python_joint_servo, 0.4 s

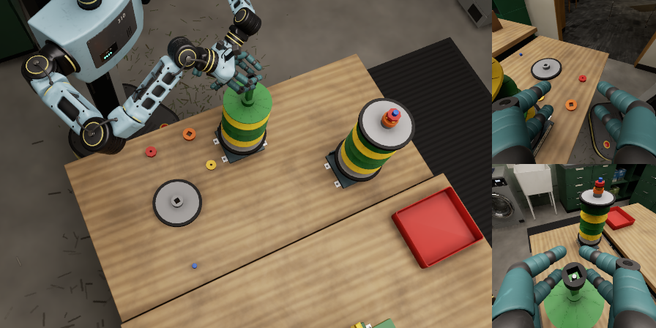R joints 94 16 -62 94 59 -71 128, 564 86 457, 68 53 -51, 62 -78 1, 15, tips 19 -17 129, 19 14 128, -19 23 131, -19 -23 131. L joints 34 60 -31 119 119 -69 36, 394 99 253, -8 -86 -50, -100 9 0, 58, tips 19 37 131, 19 -37 131, -19 -37 131, -19 37 131. Torso joints 622. Base. Camera 868 -558 1589, -14 34 -93, 82 57 8
right.servo_j([1.635, 0.284, -1.079, 1.639, 1.026, -1.247, 2.228])
right.gripper.move(0.015)
right.move_thumb(0.019, -0.017, 0.129)
right.move_index(0.019, 0.014, 0.128)
right.move_middle(-0.019, 0.023, 0.131)
right.move_ring(-0.019, -0.023, 0.131)
left.servo_j([0.598, 1.047, -0.537, 2.077, 2.072, -1.212, 0.632])
left.gripper.move(0.058)
left.move_thumb(0.019, 0.037, 0.131)
left.move_index(0.019, -0.037, 0.131)
left.move_middle(-0.019, -0.037, 0.131)
left.move_ring(-0.019, 0.037, 0.131)
torso.move(0.622)
base.move(0.000, 0.000, 0.000)

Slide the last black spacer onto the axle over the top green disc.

right.servo_j([1.532, 0.329, -1.130, 1.731, 0.934, -1.190, 2.276])
right.gripper.move(0.014)
right.move_middle(-0.019, 0.014, 0.129)
right.move_ring(-0.019, -0.014, 0.129)
left.servo_j([0.447, 0.952, -0.716, 2.042, 1.841, -0.981, 0.547])
left.move_index(0.019, -0.038, 0.131)
torso.move(0.623)
